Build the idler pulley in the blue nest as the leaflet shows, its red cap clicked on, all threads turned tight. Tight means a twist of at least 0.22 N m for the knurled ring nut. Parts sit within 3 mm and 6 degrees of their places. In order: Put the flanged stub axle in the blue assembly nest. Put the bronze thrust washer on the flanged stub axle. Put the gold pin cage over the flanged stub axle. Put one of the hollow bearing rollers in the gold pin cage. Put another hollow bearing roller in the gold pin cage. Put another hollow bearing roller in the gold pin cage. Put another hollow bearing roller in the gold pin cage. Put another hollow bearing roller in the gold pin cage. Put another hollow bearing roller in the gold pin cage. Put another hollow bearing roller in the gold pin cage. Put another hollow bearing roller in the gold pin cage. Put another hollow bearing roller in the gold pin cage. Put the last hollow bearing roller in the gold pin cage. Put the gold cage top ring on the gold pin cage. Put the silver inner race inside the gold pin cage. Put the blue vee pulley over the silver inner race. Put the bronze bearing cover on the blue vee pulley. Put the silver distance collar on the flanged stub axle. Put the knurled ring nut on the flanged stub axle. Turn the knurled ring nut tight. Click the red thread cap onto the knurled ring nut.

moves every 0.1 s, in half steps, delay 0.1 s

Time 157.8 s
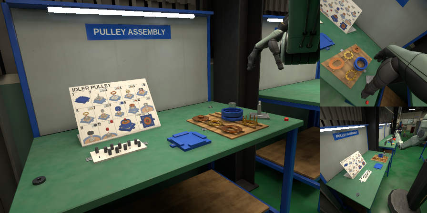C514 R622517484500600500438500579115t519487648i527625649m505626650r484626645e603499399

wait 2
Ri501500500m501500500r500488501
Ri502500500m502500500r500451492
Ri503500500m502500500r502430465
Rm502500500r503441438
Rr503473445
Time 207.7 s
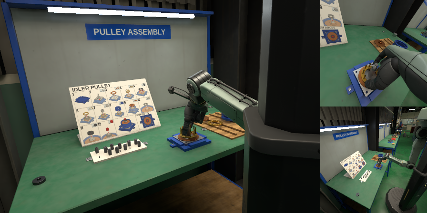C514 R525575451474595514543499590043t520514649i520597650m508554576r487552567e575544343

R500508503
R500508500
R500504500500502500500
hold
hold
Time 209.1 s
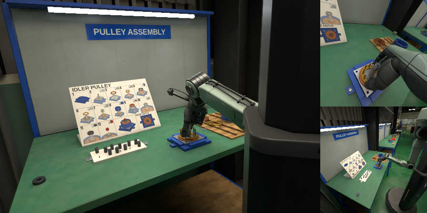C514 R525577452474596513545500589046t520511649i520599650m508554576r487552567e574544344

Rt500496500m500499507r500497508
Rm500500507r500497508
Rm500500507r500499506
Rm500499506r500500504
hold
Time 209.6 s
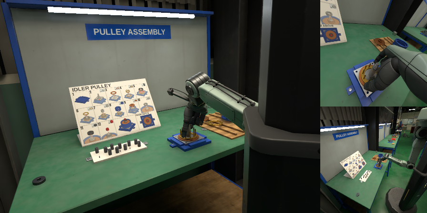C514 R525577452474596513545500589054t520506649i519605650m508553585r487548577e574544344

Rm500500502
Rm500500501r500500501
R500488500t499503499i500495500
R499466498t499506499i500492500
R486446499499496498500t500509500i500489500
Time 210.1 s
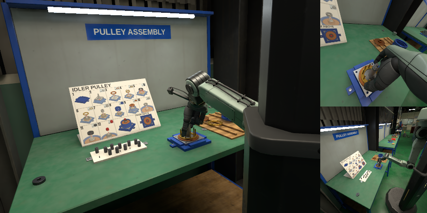C514 R525575452474596513545500589050t520508649i519603650m508552589r487548580e574544344

R466436497499488496500t500510500i500489500
R441440498501480492500t500511500i500489500
R419454498501474489500t500510500i500489500
R410468495501470489500t500510500i501489500
R410480495501468489500t500509500i501491500
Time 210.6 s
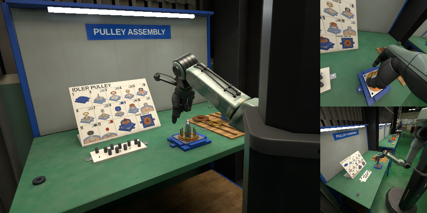C514 R511560451479597510529496596027t519523648i520585650m508552589r487548580e568543352

R414488494498468488500t500509500i500496500
R417492495498468488500t500499500i500499500
R415498496501468489500t501502499i501495499m500500498r500500498
R415504496501466489500t500501500i500498500m500500501r500500501
R413510493501466489500t500504500m500500501r500500501
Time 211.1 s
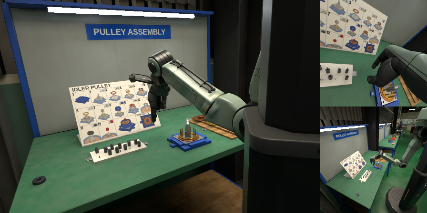C514 R487559449489599505498494600015t520531648i521577649m508552588r487548579e556541362

R410516493502468490500r500500501
R411526494501470492500t500501500i500498500
R414540494501472492500t500504499i501494499m500500497r500500497
R431548496500480494500t500501500i500501500m499500500r500500499
R458552497500488497500m500500501r500500501
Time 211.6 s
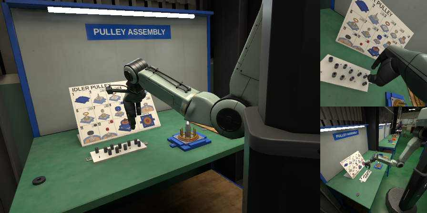C514 R463566446498600504469496595009t520535648i521574649m508552588r487548578e544537368

R483540499
R497518500i500501500r500500501
hold
hold
hold
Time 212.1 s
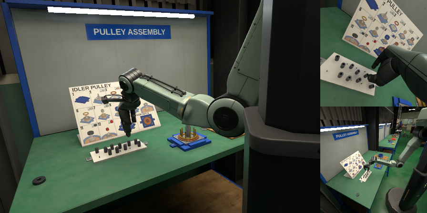C514 R459573446499600504466496594012t520534648i521578650m508552590r487548580e542537368

R500508500500488500500
R503514500500474500500
R504512502500470500500
R503510503500470503500
R501512502500470503500
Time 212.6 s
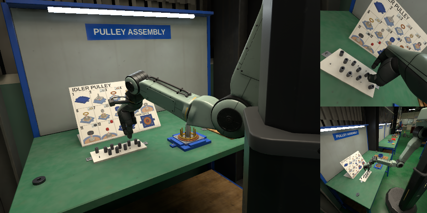C514 R459575446498600504449496586012t520534648i521577650m508552590r487548580e545537368

R503516500500472500500
R503522500500484500500
R500526500
R500524500
R500520500500500500500
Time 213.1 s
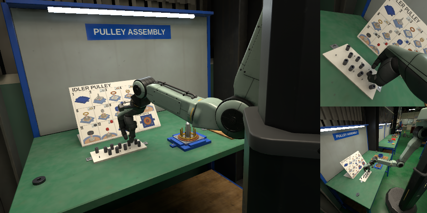C514 R460581447497600503436496577012t520534648i521577650m508552590r487548580e548538368

R500512500
hold
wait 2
Rt500503500i500498500
R502498499t500504500i500497500
Ri500497500
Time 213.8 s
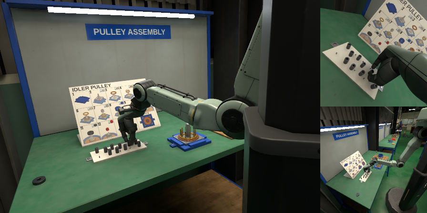C514 R460583447497600503436496577010t520536648i521577650m508552590r487548580e548538368

Rt500503500i500496500
Rt500503500i500496500
Rt500503500
Rt500503500i501496500
Rt500503500i501496500
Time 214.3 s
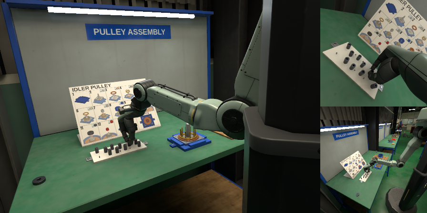C514 R460583446497600503436496577003t520540648i521572650m508552590r487548580e548538368

Rt500501500i500498500m500500499
Rt500505498i500496498m500500497r500500498
Rt501509497i501492497m500499496r500500496
Rm500500496
R500492500t501509498i501491498m500500496r500500496
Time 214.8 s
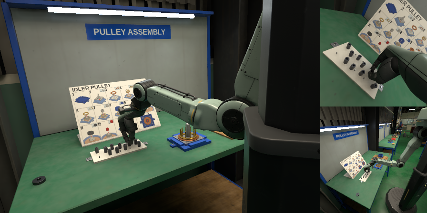C514 R460583446497600503436496577000t520542648i521570650m508552587r487548577e548538368

R500476500m500500496r500500497
R506456500500498500500i501491497m500500496r500500497
R514438504500496500500m500500496r500501497
R535434507500490500500
R563442512500480500500i501492497m500500496r500501497
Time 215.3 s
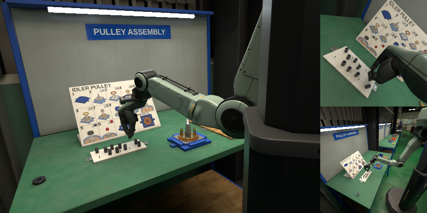C514 R462572447497600504434495575000t520541648i522569650m508552580r487549572e548538369

R582456517499472498500
R592468519499468498500m500501497r500501497
R594480518497468500500
R592486519497466500500
R593492520500466500500m500501499r500501499
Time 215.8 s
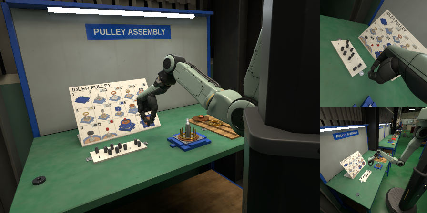C514 R485562452496600502416495554001t520542648i522569650m508553576r487550568e556540370

R595496519500466500500
R596502518499466498500
R598508519499468498500
R595514519499472498500
R586518518499478498500
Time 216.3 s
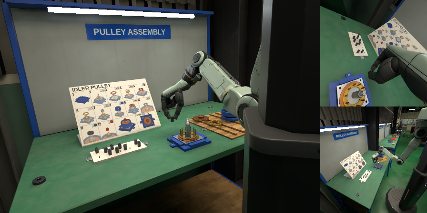C514 R511562457495600502404494526001t519542648i522569650m508554576r487551568e564539376

R567524514499486498500
R541530508
R517526504
hold
R500502500
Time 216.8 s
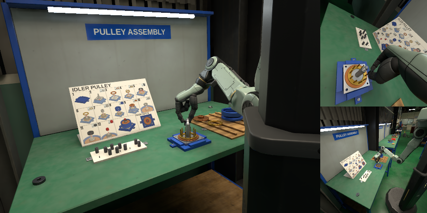C514 R524568460495600501402495517001t519542648i522569650m508554576r487551568e568538378

hold
hold
R502506499
R500512497t502509497
R499516498
R500514500
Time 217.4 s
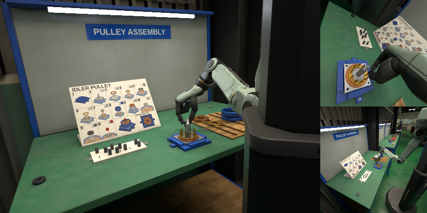C514 R524570460495600501402495517001t520542648i522570650m508554576r487551568e568539378

R500508500
hold
hold
Rt501507498i501494498
Rt500502499i500498499
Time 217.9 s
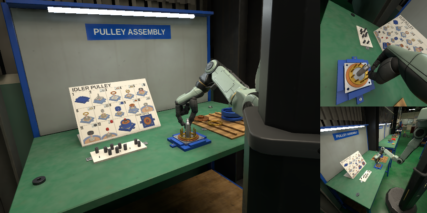C514 R524572460495600501402495517001t520542648i521570650m508554576r487551568e568539377

Rt500499500i500501500
hold
Rt500499500i500501500
hold
Rt500497500i499503500
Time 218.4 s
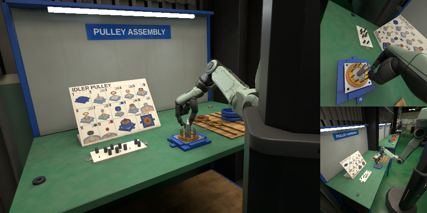C514 R524572460495600501402495517004t520540648i521572650m508554576r487551568e568539377

Rt500496500i499504500m500500501r500499501
Rt500496500i499505500m500499506r500498506
Rm500496507r500497508
R500496500m500499505r500498508
R500476500m500500503r500499506
